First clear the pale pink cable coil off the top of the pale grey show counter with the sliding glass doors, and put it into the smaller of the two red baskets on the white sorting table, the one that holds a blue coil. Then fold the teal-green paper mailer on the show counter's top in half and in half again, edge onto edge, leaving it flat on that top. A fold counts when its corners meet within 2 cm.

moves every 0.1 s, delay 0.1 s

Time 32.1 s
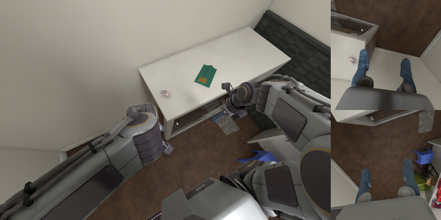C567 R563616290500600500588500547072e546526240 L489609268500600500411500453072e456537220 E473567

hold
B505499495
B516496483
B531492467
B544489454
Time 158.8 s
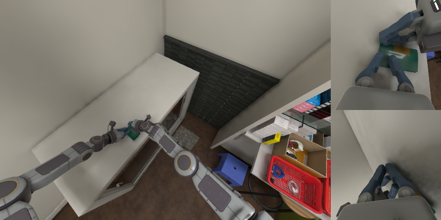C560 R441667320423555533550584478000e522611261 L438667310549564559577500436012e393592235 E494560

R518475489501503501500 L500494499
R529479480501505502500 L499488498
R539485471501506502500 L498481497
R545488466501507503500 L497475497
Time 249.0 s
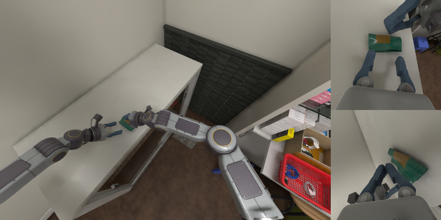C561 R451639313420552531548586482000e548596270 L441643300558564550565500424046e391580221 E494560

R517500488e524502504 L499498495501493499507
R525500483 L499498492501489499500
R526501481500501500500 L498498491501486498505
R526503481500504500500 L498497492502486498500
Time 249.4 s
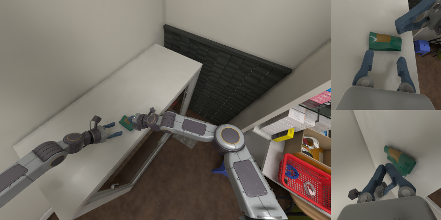C561 R456639309420552532548586482000e554596271 L441642299554563556571500430054e390580218 E494560

R524506482500506500500 L498498493501489499500
R521508484500509500500 L499498495501493499500
R518509487500510500500
R511506491
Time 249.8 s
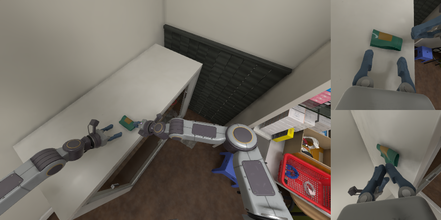C561 R465641303423552538547586478000e564597271 L440642296548561563580500439054e388582213 E494560

hold
R502501499
hold
hold
hold
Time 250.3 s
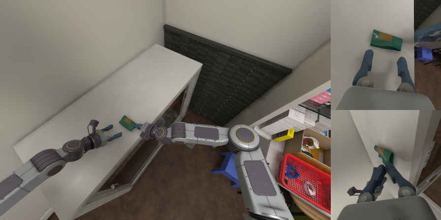C561 R467642301425552541546586476000e566597271 L440642296548561563580500440054e388583213 E494560

R494502507500498500500
R488504514500496500500
R483506519500494500500
R482506520500493500500
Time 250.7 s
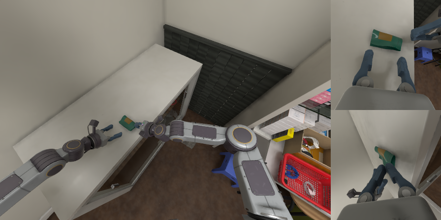C561 R463643305424552538547586478000e563598271 L440642296548561563580500440054e388583213 E494560

R485508517500494500500
R489510514500495501500
R494511508
R497511504500499500500
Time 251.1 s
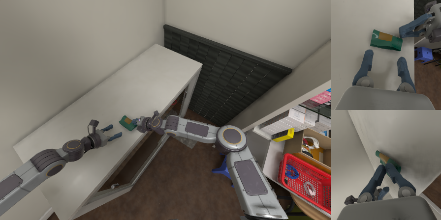C561 R459646310421551533547586480000e557600271 L440642296548561563580500440054e388583213 E494560

R499510501
R500509500
R500507500
R500507501
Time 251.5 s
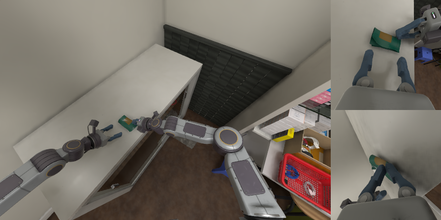C561 R459649310421552533548586481000e556601271 L440642296548561563580500440054e388583213 E494560

hold
R501505500
hold
R501504500
R500500500
R500494500
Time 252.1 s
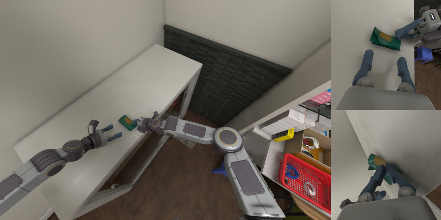C561 R459649310421551533547586481000e556602271 L440642296548561563580500440054e388583213 E494560

R499489500
R497486502
R491488506
R486493509
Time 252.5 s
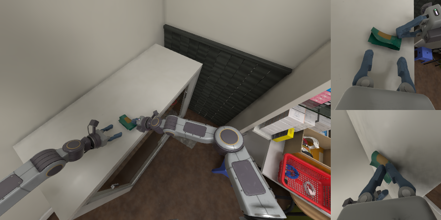C561 R459646311421552533548586480000e556600271 L440642296548561563580500440054e388583213 E494560

R486500509
R490506507
R495509504
R499510502
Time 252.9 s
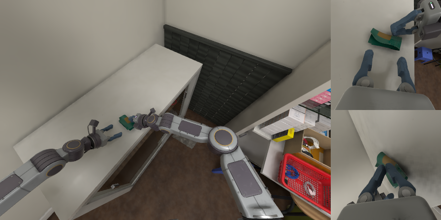C561 R454646314421552533548586480000e550600270 L440642296548561563580500440054e388583213 E494560

R500509501
R500508500
R500507500
R500506500
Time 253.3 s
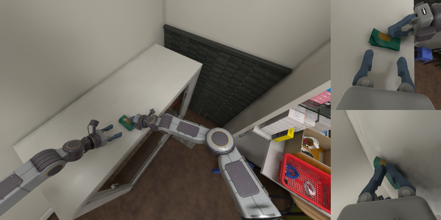C561 R454649314421552533548586480000e549601270 L440642296548561563580500440054e388583213 E494560

hold
R501505500
hold
R501504500
R501499499e502503500
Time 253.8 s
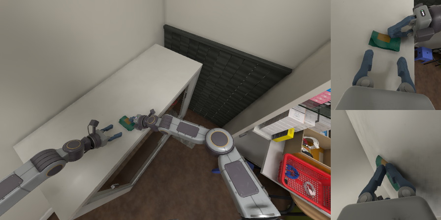C561 R454649314421551533547586481000e549602270 L440642296548561563580500440054e388583213 E494560

R501494499e504499500
R502488497
R504484495500501500500
R510486490500502500500
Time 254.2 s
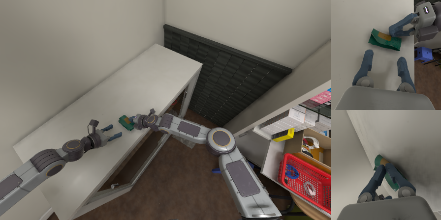C561 R455646313421552534548586480000e551601270 L440641296548561563580500440054e388583213 E494560

R517490483500504500500
R522494478500505500500
R524494476500506500500
R523495477500505500500
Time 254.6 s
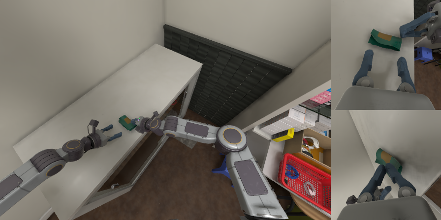C561 R460643308423552537547586478000e558599271 L440642296548561563580500440054e388583212 E494560

R521496480500505500500
R514498486
hold
R502500498
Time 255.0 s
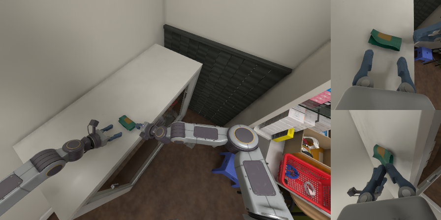C561 R466642301425551541545586476000e566598271 L440642296548561563580500440054e388583213 E494560

hold
hold
R490500506500497500500
R480500512500494500500
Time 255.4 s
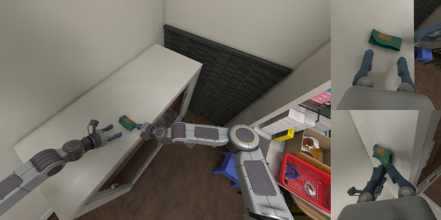C561 R467642301425552541545586476000e566598271 L440642296548561563580500440054e388583213 E494560

R471499518500492500500
R469499520500491500500
R468499520500490500500
R468500520500490500500
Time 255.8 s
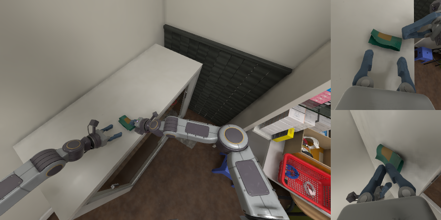C561 R456642308421552533548586481000e555597271 L440642296548561563580500440054e388583213 E494560

R471504518500491500500
R477508514500493500500
R485512509
R493514505
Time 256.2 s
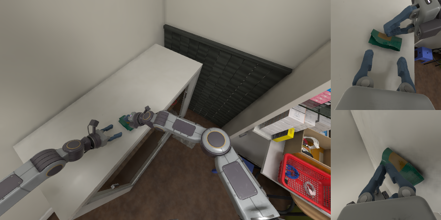C561 R447644313418552525550586485000e542599268 L440642296548561563580500440054e388583213 E494560

R497514502
R499513501
R499511500
R500509500
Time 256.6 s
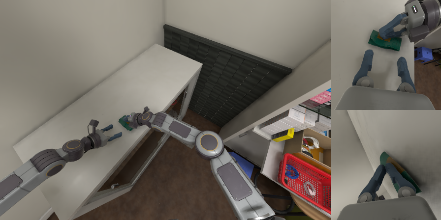C561 R446648314418552525550586485000e540602267 L440642296548561563580500440054e388583213 E494560

hold
R501503501500500500500
hold
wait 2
R501503500 L504501507500500500488
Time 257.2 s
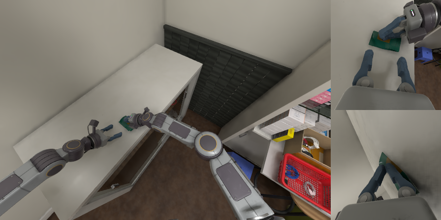C561 R446649314418551525549586486000e540603267 L440642296548561563580500440054e388583213 E494560

L507502513500500500475
L509503518
L510502519500500500467
L510502519
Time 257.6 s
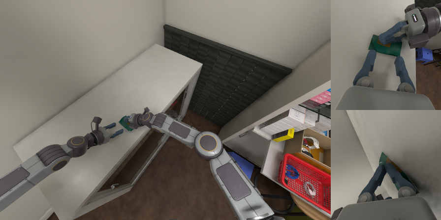C561 R446649314418551525549586486000e540603267 L442642301548561563580500440038e390581217 E494560

L510503519500500500479
L508506515
L505510510
L503512505
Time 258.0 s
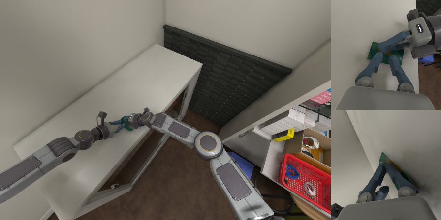C561 R446649314418551525549586486000e540603267 L445644307548561563580500440013e393580225 E494560

L501512502
L501513500
L500512499500500500511
L500509499
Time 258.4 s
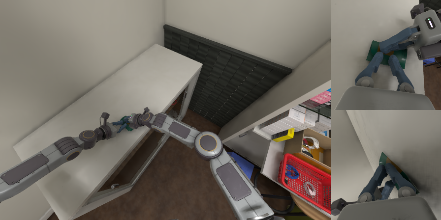C561 R446649314418551525549586486000e540603267 L446648308548561563580500440013e394581228 E494560

L500504499501500500522
L500502499501501499500
L500501499501501499523
L499501499501501499500
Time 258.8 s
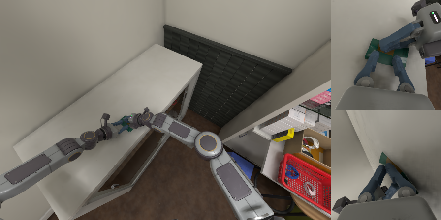C561 R446649314418551525549586486000e540603267 L446649308549560563579500439034e394582228 E494560

L499501499501501499513
L500501498502503499500
L499501497502504499500
L499501497501506499500
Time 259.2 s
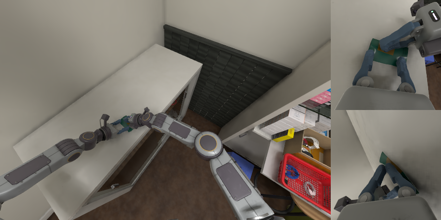C561 R446649314418551525549586486000e540603267 L446649307551559563578500437052e394583228 E494560

L499501497501507499500
L499502497
L499503498
L500503498500501500500
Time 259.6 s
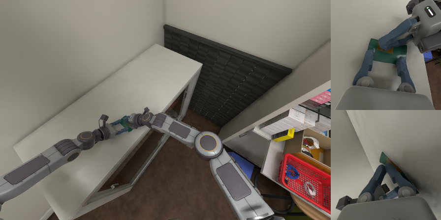C561 R446649314418551525549586486000e540603267 L445650307555557561574500432052e394584227 E494560

hold
hold
R502497500
R503491500
R507486500500501500500
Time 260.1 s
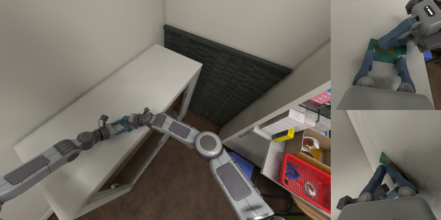C561 R447649314418551525549586486000e540603267 L445650307556557561573500432052e394584227 E494560

R512486500500502500500 L500503499
R519490501500504500500
R524496502500506500500e528499507
R524501502500507500500
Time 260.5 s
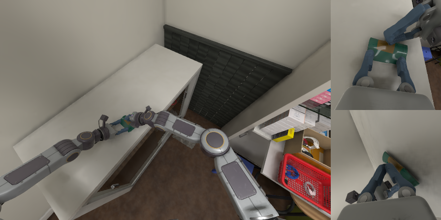C561 R451645315419552528549586484000e548599270 L445650307556557560573500432052e394584227 E494560

R522506501500506500500
R515510500
R508513499
R502512498
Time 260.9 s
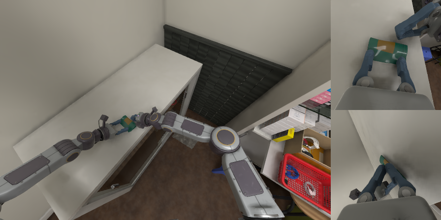C561 R458647315421552533548586481000e554601271 L445650307556557560573500432052e393584227 E494560

R499509497
R498506496 L500503499499498500500
R498503495 L500503500499496500500
R498502496 L501503500499495500500
